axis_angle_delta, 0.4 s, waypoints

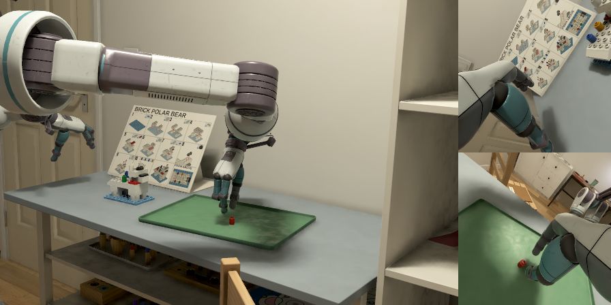R 539 -493 61, 0 0 -100, -98 17 0, 14, tips 22 34 153, 23 83 155, 9 54 93. L 680 148 142, 40 26 -88, -84 48 -24, 119, tips 22 14 152, 30 -130 154, 6 -130 154. Camera -1048 -1081 567, 92 34 -20, 35 -94 3

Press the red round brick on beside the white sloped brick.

right position: -0.1 -0.5 -0.2; rotation: -0.19 -0.98 0.12 0.2; gripper: 1.3; thumb: 0.0 0.0 0.0; index: 0.0 0.0 0.0; middle: 0.0 0.0 0.0
left position: 0.0 0.0 0.0
